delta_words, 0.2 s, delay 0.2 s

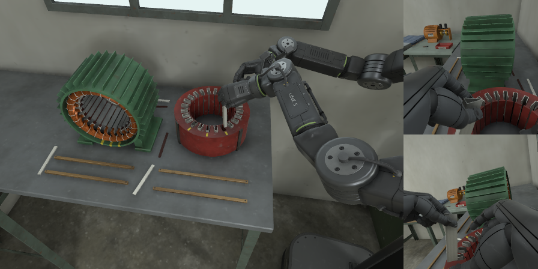R 139 519 667, -29 47 -83, -95 -22 20, 40, tips 13 3 105, 12 74 105, 5 37 63, -8 34 56, -18 33 50. L 67 517 616, -26 80 54, 94 8 34, 0, tips 13 -34 104, 14 -47 105, 6 -36 57, -8 -35 51, -18 -34 46. Base. Camera 742, 0 75 67, 100 0 0

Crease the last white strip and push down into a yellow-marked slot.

R right 0 open 1t500500500i500500500m500500500r499500499l501500500 L left 2 down 16 away 4 tipaway 1 cw 4 tipright 1t500496499i500504499m500500500r500500500l500500500 B500500500
